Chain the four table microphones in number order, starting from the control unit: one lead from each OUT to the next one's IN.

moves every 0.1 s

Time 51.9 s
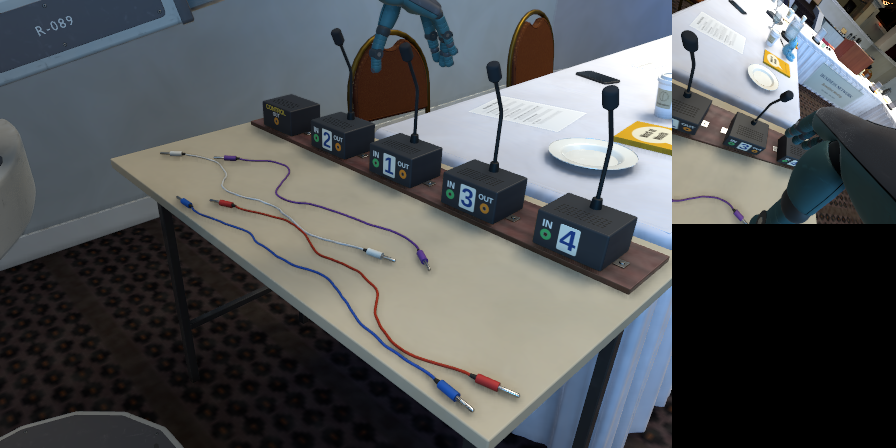C529 R529554480500600500593500536093t515490622i521603619m504605623r487605619l472601598e482510459

R501500500
Rm500499500
Ri498500500m500485501r500493502l500498501
Ri496500500m500461494r500464501l501481507
Ri495500500m501442477r501442485l504457503
Rm502449466r503439464l509440482
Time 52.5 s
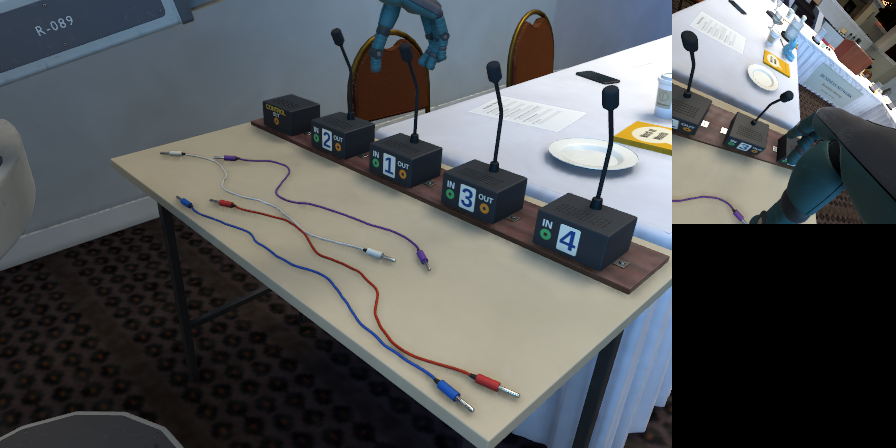C529 R529554480500600500593500536075t515490622i517603619m505556611r487559615l474571605e482510459

Rm502470470r504461462l509451468
Ri499500500r503483472l507474470
Rm501497493l503492483
Rl502499495
R501498499r500500497l501499498
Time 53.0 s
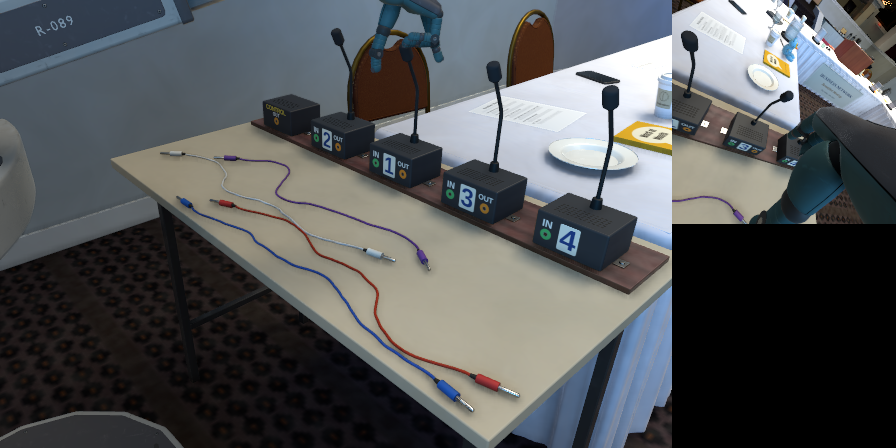C529 R529554480500600500593500536065t515490622i516603619m506537587r491531580l482533572e482510459

R501491499l501500499e500491500
R501482500e500482500
R500476500e500477500
R500476500e500476500
R501477499e500477500
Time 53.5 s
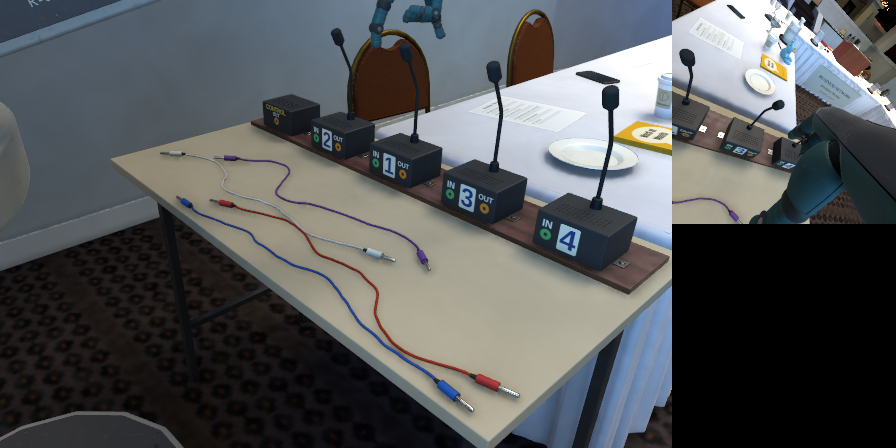C529 R529544480500600500593500536065t515490622i516603619m506537587r491531579l482532571e482501459

R501481499e501480500
R501486499e500485500
R501494500
hold
hold
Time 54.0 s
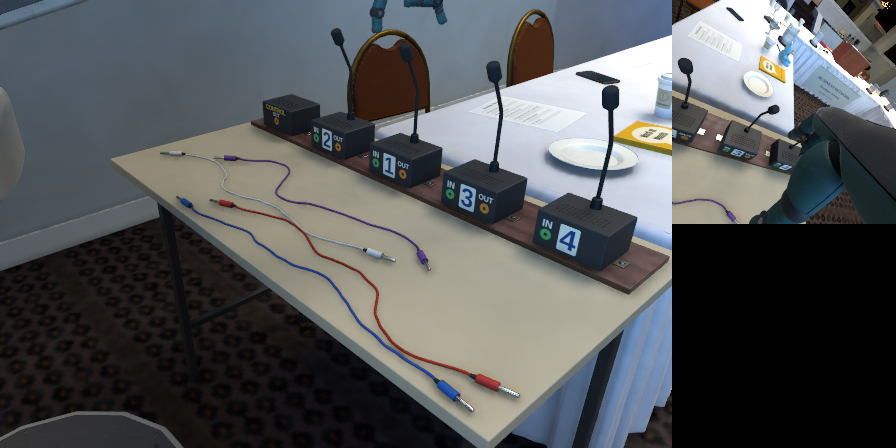C529 R529539480500600500593500536065t515490622i516603619m506537587r491531579l482532571e482495459

hold
hold
B501502500
B503510500
B507523500
B511538500
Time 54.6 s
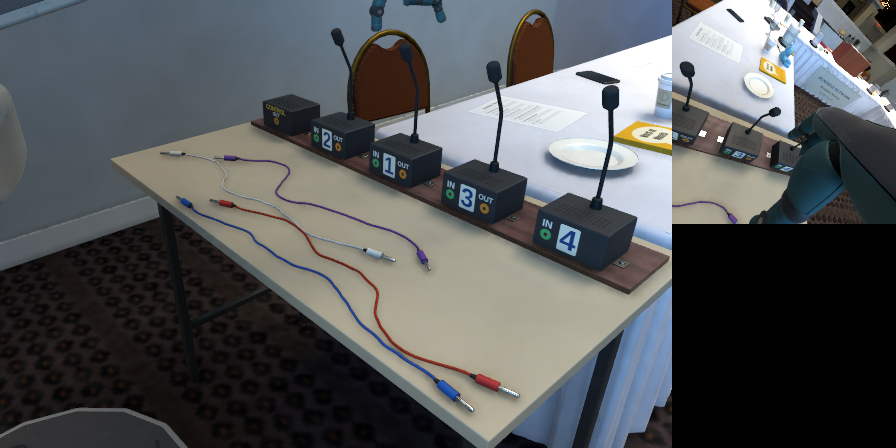C529 R529539483500600500593500536065t515490622i516603619m506537587r491531579l482532571e481495464

B515549500
B517555501
B517557501
B516554500
B514548500
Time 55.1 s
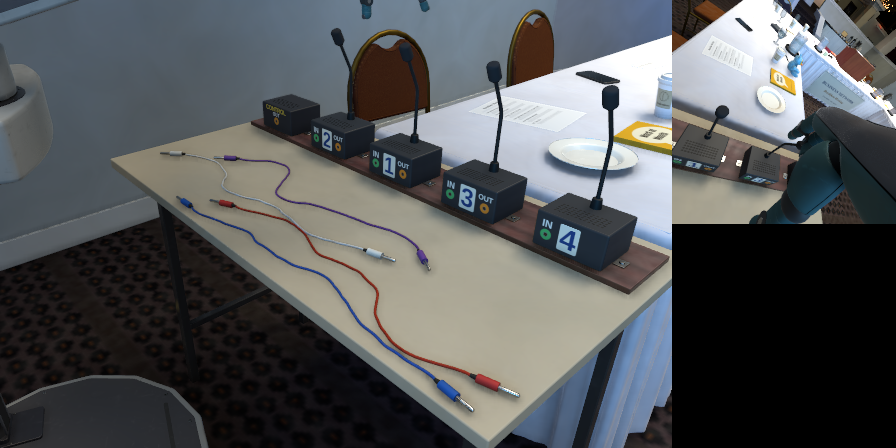C529 R526539514500600500593500537065t515490622i516603619m506537587r491531579l482532571e479495493

B511537500
B507524500
hold
hold
hold
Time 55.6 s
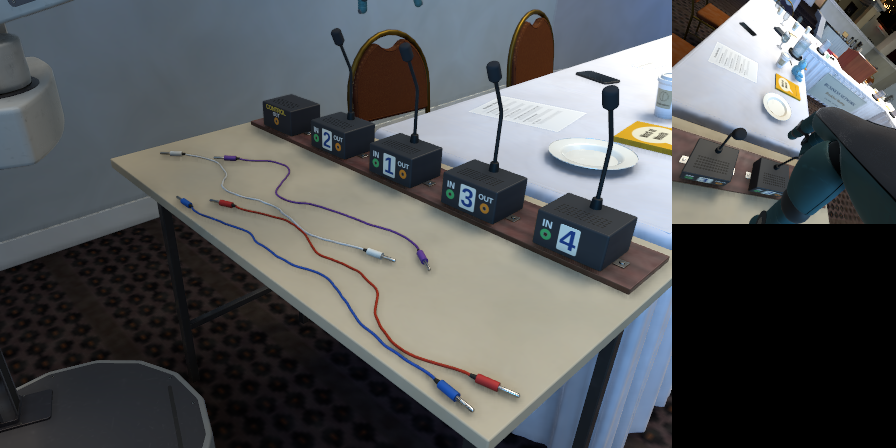C529 R525539524500600500593500537065t515490622i516603619m506537587r491531579l482532571e478495503

hold
hold
hold
hold
R492508505t500501500
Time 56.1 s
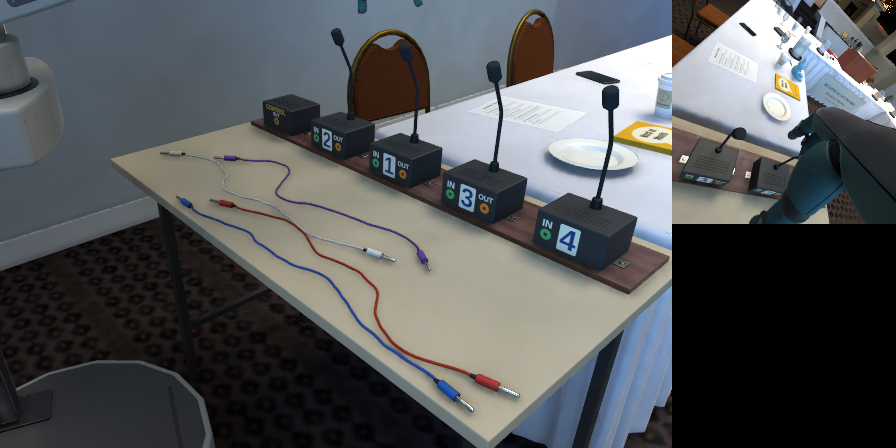C529 R525539524500600500593500537065t515490622i516603619m506537587r491531579l482532571e478495504

R482518511t500504500i500496501
R473527517501497500500t500508500i500493502
R469531520502494501500t500510500i500491503
R466534522503490502500t500510499i499492502
R466534522503488502500t500510495i499493500
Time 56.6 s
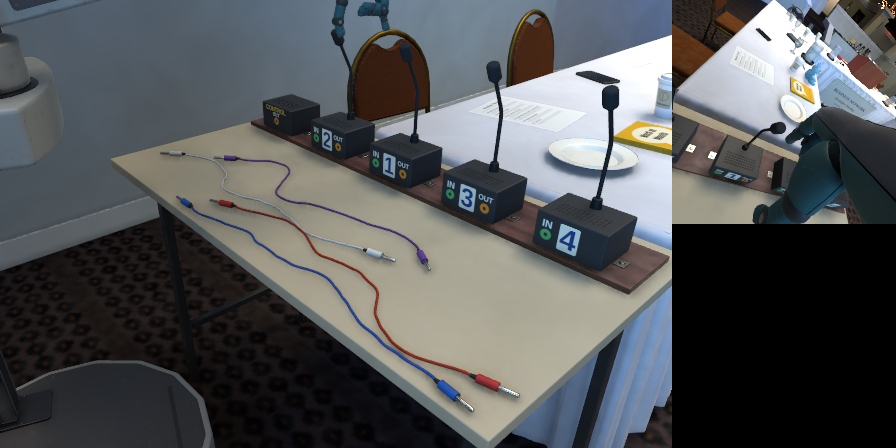C529 R511552533499600502590500544050t515501622i516594621m506537587r491532579l482532571e466507508

R466534522503487502500t500511488i500491493
R466534521504487503500t500510487i500490487
R466535521504486503500t501509490i501490485
R467535521504486503500t501509493i501490489
R468535522503486503500t502510495i502490495
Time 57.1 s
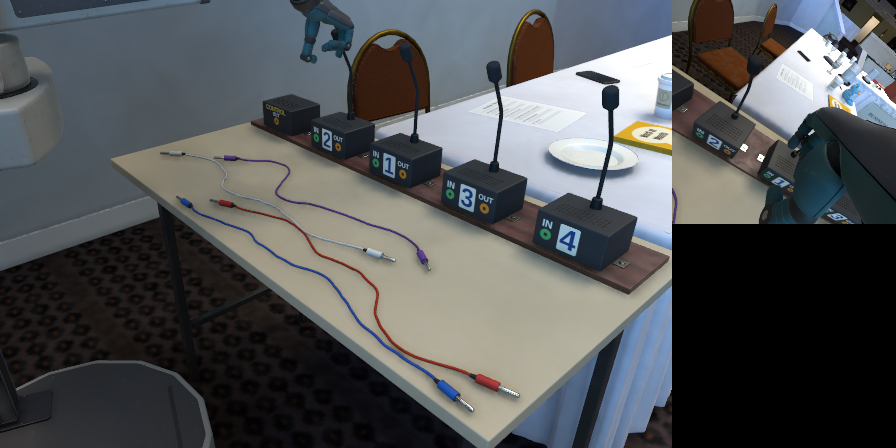C529 R493571545495600507577500564026t516517607i516579607m506537587r491532579l482532571e454522511

R468535523503487504500t501510497i501490499
R469535523503487504500t500506498i501495498m500499499r500499498l501500499
R469536523503486504500t500500499i500499500m499500500r500500499l501500500
R469536522503486504500t500501500i500498500
R468535522503487504500t500502499i500495499r500500499l501500500
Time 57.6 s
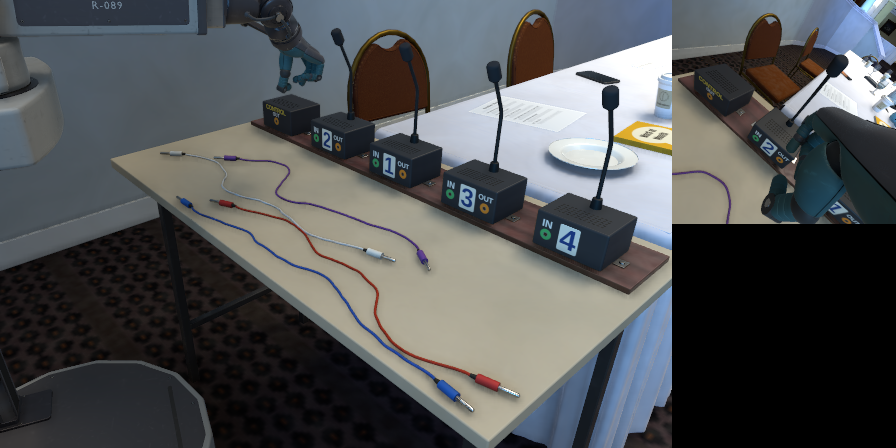C529 R475589557487599509559500581014t517525604i517571605m506536586r491531578l482532570e447537516

R467536521503487504500t501511497i502487495m501498496r500499496l501499497
R466536520502486504500t500501500i500499500m501500500r499500500l500500501
R466536519502486504500t500499501r500500501l500501501
R467537518502487504500l500501502
R468537517502490503500
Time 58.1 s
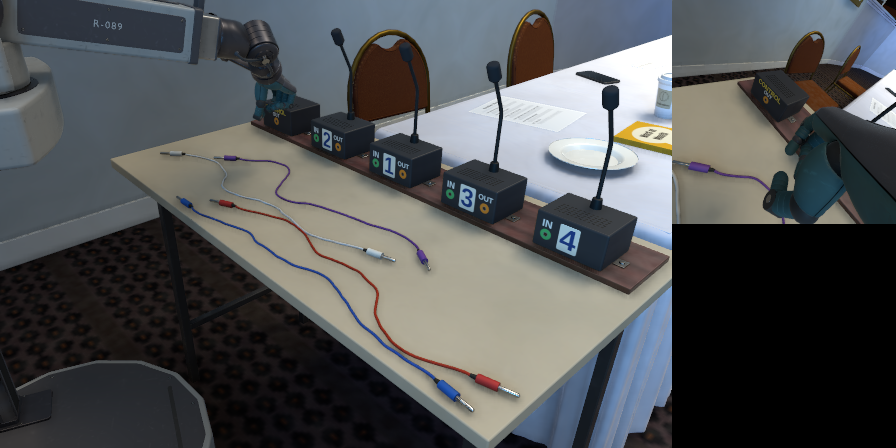C529 R457608568478597509538500593009t517528604i518567605m507536586r491531578l482532570e441553523

R472535515501493503500
R478529512501496502500
R485522508
R493512503
hold
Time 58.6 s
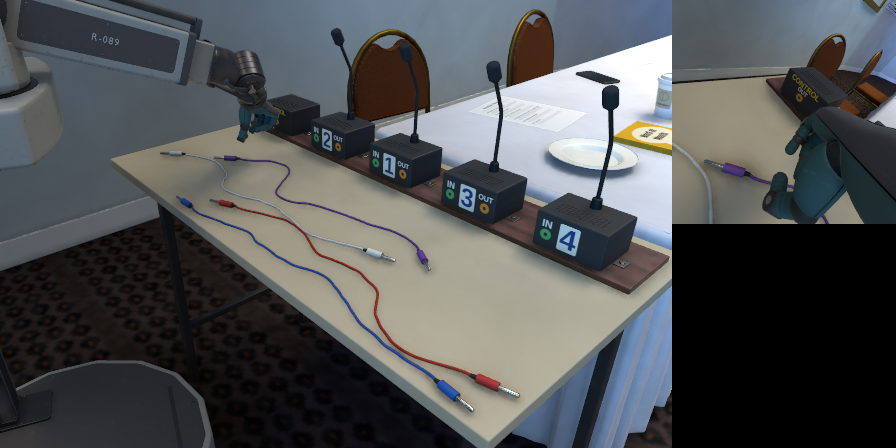C529 R446622574476597508532500595010t517527604i518568605m507536586r492531579l482532570e436565527

hold
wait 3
R502500499
hold
hold
hold
